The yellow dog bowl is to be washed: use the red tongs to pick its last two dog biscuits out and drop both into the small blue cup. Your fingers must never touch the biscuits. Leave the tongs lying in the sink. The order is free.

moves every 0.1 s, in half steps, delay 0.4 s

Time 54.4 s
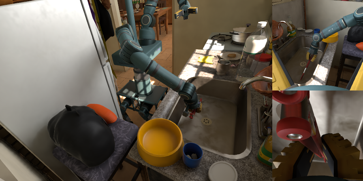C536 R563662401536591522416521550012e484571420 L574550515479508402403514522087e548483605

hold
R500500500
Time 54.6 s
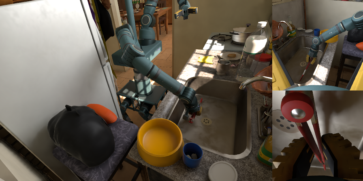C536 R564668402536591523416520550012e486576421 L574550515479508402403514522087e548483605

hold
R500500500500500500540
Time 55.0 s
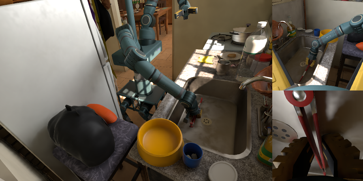C536 R565672402536591523416521550011e487578421 L574550515479507402403514522087e548483605

hold
hold
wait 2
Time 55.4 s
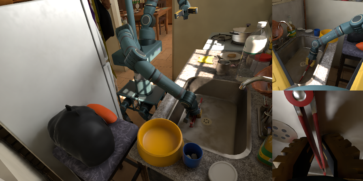C536 R565672402536591523416521550011e487578421 L574550515479507402403514522087e548483605

hold
R496486498
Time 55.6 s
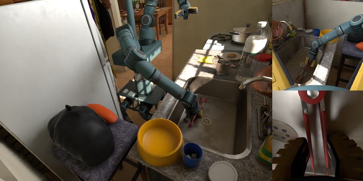C536 R565672402536591523416521550047e487578421 L574550515479507402403514522087e548483605

R494468498
R490442495
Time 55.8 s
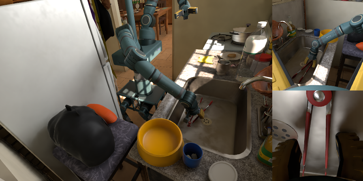C536 R565672402536591523416521550049e487578421 L574550515479507402403514522087e548483605

R488422495500500500538
R484408501
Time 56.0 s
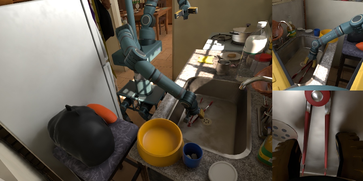C536 R565672402536591523416520550049e486577421 L574550515479507402403514522087e548483605

R481402513
R478400518
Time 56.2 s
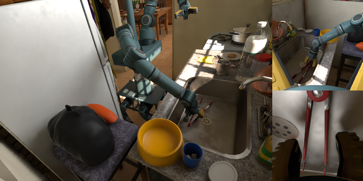C536 R564667402536591523416521550049e484572420 L574550515479507402403514522087e548483605

R478402520
R478408520
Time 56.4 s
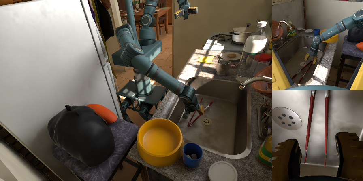C536 R563658401536591522416521550049e481564420 L574550515479507402403514522087e548483605

R480420518
R487440513
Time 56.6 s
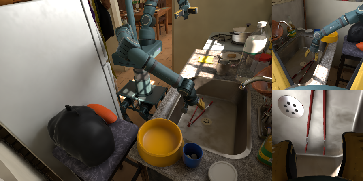C536 R560647403536591522416521550084e477554420 L574550515479507402403514522087e548483605

R491460507
R496482504
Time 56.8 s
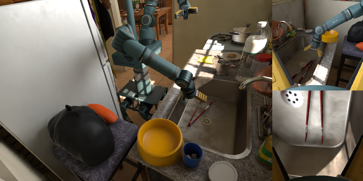C536 R558637405536591522416521550087e473546421 L574550515479507402403514522087e548483605

hold
R500500500
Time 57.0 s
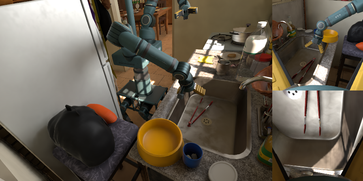C536 R556628407536591522416521550087e470540422 L574550515479507402403514522087e548483605

hold
hold
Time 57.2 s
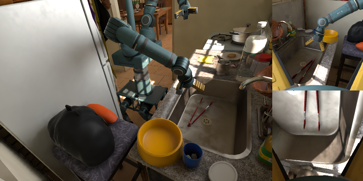C536 R555625407536591522416521550087e469538423 L574550515479507402403514522087e548483605

hold
hold
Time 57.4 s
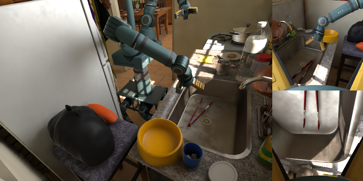C536 R555625408536591522416521550087e469538423 L574550515479507402403514522087e548483605

hold
hold
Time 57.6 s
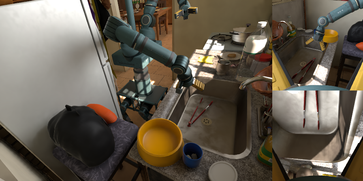C536 R555625408536591523416521550087e469538423 L574550515479507402403514522087e548483605

hold
hold
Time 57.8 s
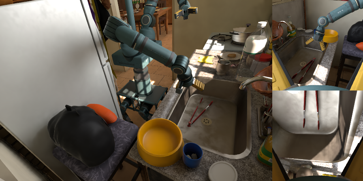C536 R555625408536591523416521550087e469538423 L574550515479507402403514522087e548483605

hold
hold
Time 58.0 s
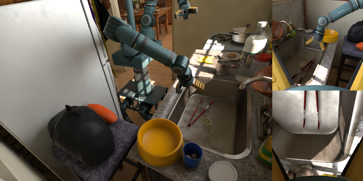C536 R555625408536591523416521550087e469538423 L574550515479507402403514522087e548483605

done
